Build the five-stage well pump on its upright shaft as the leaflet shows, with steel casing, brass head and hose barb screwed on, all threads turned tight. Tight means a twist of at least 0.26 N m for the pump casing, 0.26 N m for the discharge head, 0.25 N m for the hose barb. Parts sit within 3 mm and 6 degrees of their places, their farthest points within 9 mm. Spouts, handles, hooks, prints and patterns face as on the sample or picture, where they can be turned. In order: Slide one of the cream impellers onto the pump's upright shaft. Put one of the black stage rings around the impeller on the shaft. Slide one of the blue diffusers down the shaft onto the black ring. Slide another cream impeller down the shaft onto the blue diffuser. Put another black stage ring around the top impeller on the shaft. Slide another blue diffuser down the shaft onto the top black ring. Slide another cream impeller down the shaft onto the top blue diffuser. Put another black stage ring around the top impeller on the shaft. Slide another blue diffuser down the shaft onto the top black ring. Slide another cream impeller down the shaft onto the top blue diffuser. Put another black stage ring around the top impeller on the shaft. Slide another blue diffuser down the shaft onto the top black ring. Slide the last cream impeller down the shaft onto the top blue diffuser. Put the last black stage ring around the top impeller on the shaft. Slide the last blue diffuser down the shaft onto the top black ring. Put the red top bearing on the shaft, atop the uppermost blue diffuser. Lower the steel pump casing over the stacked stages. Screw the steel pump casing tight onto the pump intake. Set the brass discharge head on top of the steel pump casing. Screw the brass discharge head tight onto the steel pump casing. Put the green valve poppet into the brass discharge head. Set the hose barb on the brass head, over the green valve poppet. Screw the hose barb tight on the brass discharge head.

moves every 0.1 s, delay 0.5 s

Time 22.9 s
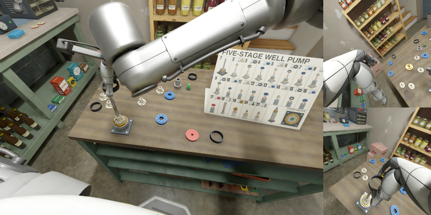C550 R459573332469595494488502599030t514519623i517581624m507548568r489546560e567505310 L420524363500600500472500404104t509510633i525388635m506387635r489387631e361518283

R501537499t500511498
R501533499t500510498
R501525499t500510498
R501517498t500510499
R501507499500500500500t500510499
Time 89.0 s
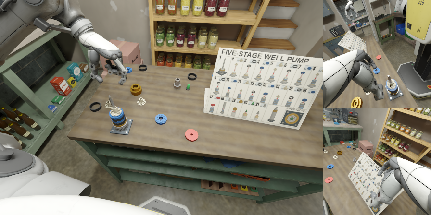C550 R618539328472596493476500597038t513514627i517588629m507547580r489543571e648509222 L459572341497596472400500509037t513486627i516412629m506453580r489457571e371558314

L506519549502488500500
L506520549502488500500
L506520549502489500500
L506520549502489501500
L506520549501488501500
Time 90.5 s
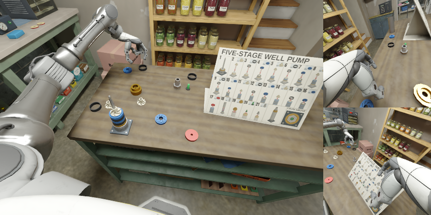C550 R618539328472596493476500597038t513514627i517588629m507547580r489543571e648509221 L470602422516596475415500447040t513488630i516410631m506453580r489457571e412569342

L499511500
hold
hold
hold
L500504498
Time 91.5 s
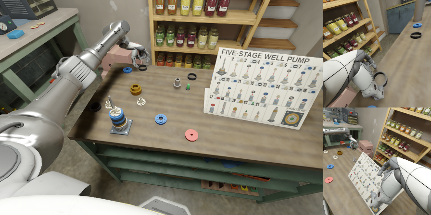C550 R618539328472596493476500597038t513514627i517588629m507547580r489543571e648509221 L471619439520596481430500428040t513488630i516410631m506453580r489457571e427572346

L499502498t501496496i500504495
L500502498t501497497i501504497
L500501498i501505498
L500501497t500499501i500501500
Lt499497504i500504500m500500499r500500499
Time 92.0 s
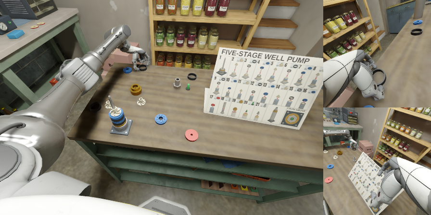C550 R618539328472596493476500597038t513514627i517588629m507547580r489543571e648509221 L472624439520596481430500428037t513486627i516413629m506453580r489457571e428573345

L499499498t500492503i501507499m501500497r500500497
Lt500490501i501510498m501500496
Lt500491500r500500497
Lt501489496i502511497m500500497r500500497
Lt501489496i502511497m500500497r500500497
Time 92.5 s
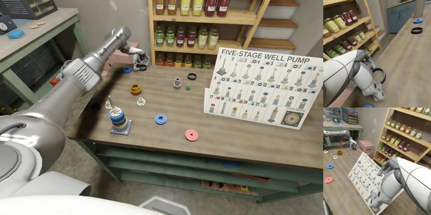C550 R618539328472596493476500597038t513514627i517588629m507547580r489543571e648509221 L472626439520596481430500428031t514483623i517418624m506453580r489457571e429574345

L500500498t501489496m500500497r500500497
L500493498t501490498m500500497r500499497
L499484497500502500500t501489498m500500497r500499497e499490501
Re499497503 L498475491500507500500t501489498m500500497e496486502
L497470484501512500500t501489498m500500497r500499498e491487501
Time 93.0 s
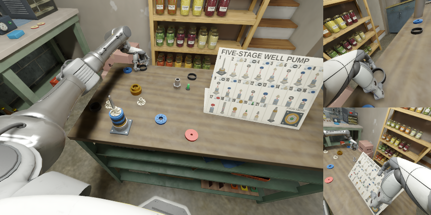C550 R618539328472596493476500597038t513514627i517588629m507547580r489543571e648509221 L472625439519596481430500428029t514482625i517419624m507453576r489457567e429574346

L497468472500515500500t501490499m500499498
L495468461500516500500
L494471455500516500500t501490499m500498499r500498499
L493474453499515500500
L494476452498514500500
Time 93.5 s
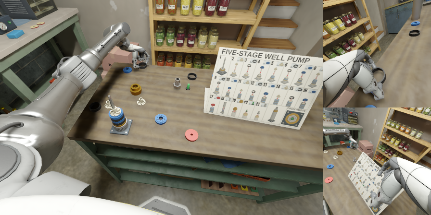C550 R618539328472596493476500597038t513514627i517588629m507547580r489543571e648508221 L471620437518596480427500432029t514481623i517419624m507453571r489456562e426571346

L494477452498514500500
L494477452499514500500
L494477451499514500500
L494478451498513500500e478492488
L494478451498513500500
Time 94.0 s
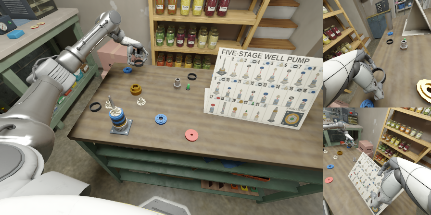C550 R618539328472596493476500597038t513514627i517588629m507547580r489543571e648508221 L469605418511597478411500454030t514482624i517420624m507451568r489453560e409571340

L494477451498514500500
L494478451498514500500
L494478452499513500500
L494478451499513500500
L494477451498514500500
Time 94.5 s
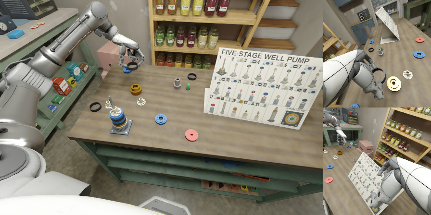C550 R618539328472596493476500597038t513514627i517588629m507547580r489543571e648508221 L466593392504597475403499477030t514482624i517420624m507451568r489453560e393569332

L494478451498514500500
L494479451498514500500
L494481450498515501500
L494486451499516501500
L495493454499517500500
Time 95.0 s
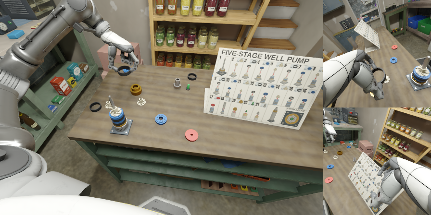C550 R618539328472596493476500597038t513514627i517588629m507547580r489543571e648508221 L463582367497597475400498502030t514482624i517420624m507451568r489453560e383564324

L496507464498517500500
L498522477498516501500
L499533489498510501500
L499538496
L499537498
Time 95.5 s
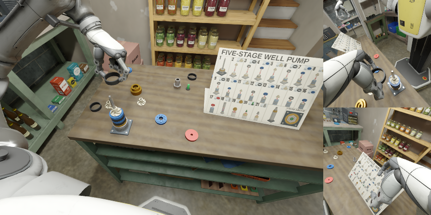C550 R618539328472596493476500597038t513514627i517588629m507547580r489543571e648508222 L460572341489597476404496529030t514482624i517420624m507451568r489453560e376559319

L499533498
L500525499
L500517499
L500508499
hold
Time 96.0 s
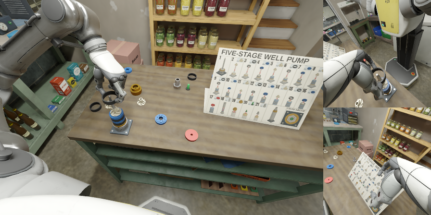C550 R618539328472596493476500597038t513514627i517588629m507547580r489543571e648508221 L458585330483596477413496549030t514482624i517420624m507451568r489453560e375566317

hold
hold
L499500500500500498500
L498500500500500496500
L499502499
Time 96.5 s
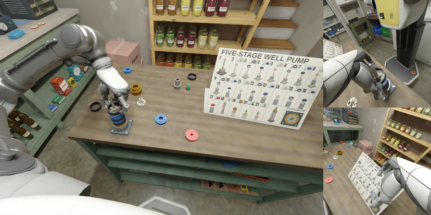C550 R618539328472596493476500597038t513514627i517588629m507547580r489543571e648508222 L458597330483596477413496548030t514482624i517420624m507451568r489453560e375573314

L499503499t502489498i500510497
L500504499
L500504499
L499504499
L499504499
L499504499
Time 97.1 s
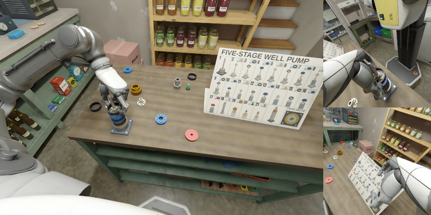C550 R618539328472596493476500597038t513514627i517588629m507547580r489543571e648508222 L458598330486596477413499548030t514482624i517420624m507451568r489453560e374573313

L500503499
L500502499
hold
hold
hold
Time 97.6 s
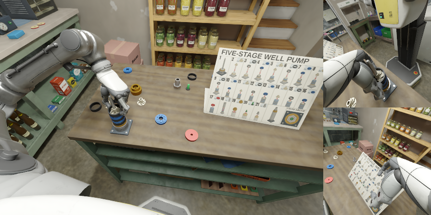C550 R618539328472596493476500597038t513514627i517588629m507547580r489543571e648508222 L458600330486596477413499548030t514482623i517420624m507451568r489453560e374575312

hold
L499500499
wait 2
Lt502492499i501507499
Lt500497500i500502500
Lt500500501i500499500
Lt500501501
hold
Lt500501502i500499500
Lt499503504i500497502
Lt499506504i500493506m500501504r500501503
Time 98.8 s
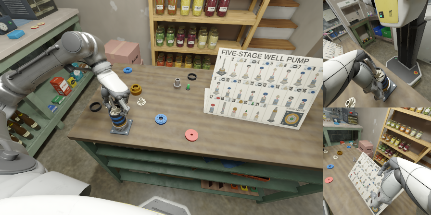C550 R618539328472596493476500597038t513514627i517588629m507547580r489543571e648508222 L458601330486596477413499548031t514482623i516419624m507451568r489453560e374575312

Lt500503502i500495505m500502507r500503506
Lm500502508r500503507
L499498499t500498499m500501507r500502507
L500492499m500500505r500501505
L500483499
L500472500m500500502
L499463500t500502502i500499502r500500501
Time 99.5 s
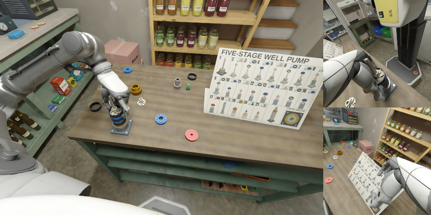C550 R618539328472596493476500597038t513514627i517588629m507547580r489543571e648508222 L458601330486596477413499548040t513488628i516411629m507452572r489455563e374575312

L500459499500500499500
L500459499
L499462502500495500500
L498468507500490500500
L497481516499485500500
